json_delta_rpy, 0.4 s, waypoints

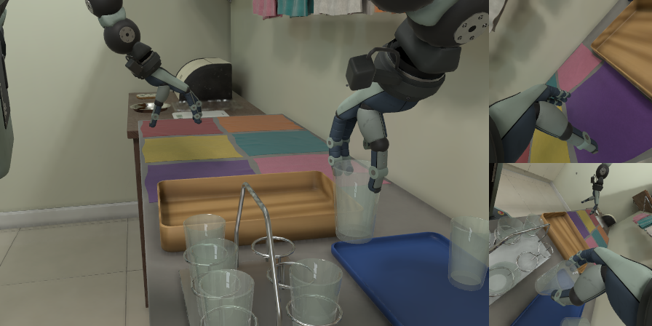R 489 -312 179, 0 -1 -100, 6 100 -1, 47, tips 12 9 104, 20 69 105, 5 69 105, -8 36 46. L 433 237 138, 0 0 -100, -100 0 0, 81, tips 13 10 103, 18 -89 104, 3 -89 105, -11 -90 102. Base. Camera 175 -711 342, 39 87 -29, 91 -40 0

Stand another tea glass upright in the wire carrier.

{"right": {"position": {"x": -40.0, "y": 36.2, "z": -13.1}, "rotation": {"roll": 0.1, "pitch": 0.5, "yaw": 14.4}, "grip": 0.41, "thumb": {"thumb_x": 0.5, "thumb_y": 15.8, "thumb_z": -2.1}, "index": {"index_x": -1.0, "index_y": -7.4, "index_z": -0.8}, "middle": {"middle_x": -0.1, "middle_y": -7.6, "middle_z": -2.1}, "ring": {"ring_x": 0.0, "ring_y": 0.0, "ring_z": -0.1}}, "left": {"position": {"x": -0.3, "y": 0.0, "z": 0.0}, "rotation": {"roll": -0.1, "pitch": -0.1, "yaw": 0.0}}, "base": {"forward": -0.1, "left": 0.1, "turn_left": 0.0}}
